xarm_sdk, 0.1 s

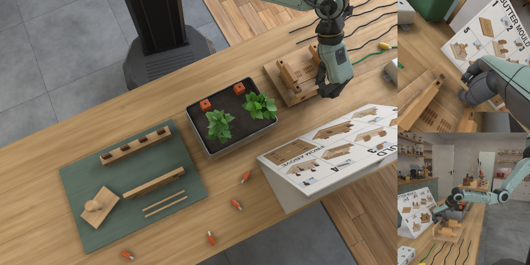R 625 436 71, 5 -17 -98, 96 28 0, 7, tips 20 45 147, 28 73 148, 4 70 147, -13 48 80. Camera 916 -11 904, -28 4 -96, 26 96 -4
arm.set_servo_cartesian([625.4, 435.9, 70.8, 180.0, 10.2, 106.3])
arm.set_gripper_position(52)
arm.move_thumb(20.2, 45.4, 146.9)
arm.move_index(28.0, 72.8, 147.9)
arm.move_middle(4.2, 70.2, 146.6)
arm.move_ring(-13.4, 48.3, 79.5)

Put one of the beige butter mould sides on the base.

arm.set_servo_cartesian([623.2, 436.1, 68.6, 180.4, 9.7, 106.3])
arm.set_gripper_position(0)
arm.move_thumb(21.0, 57.3, 142.9)
arm.move_index(27.7, 67.3, 146.1)
arm.move_middle(4.8, 64.8, 144.2)
arm.move_ring(-13.7, 48.3, 78.8)
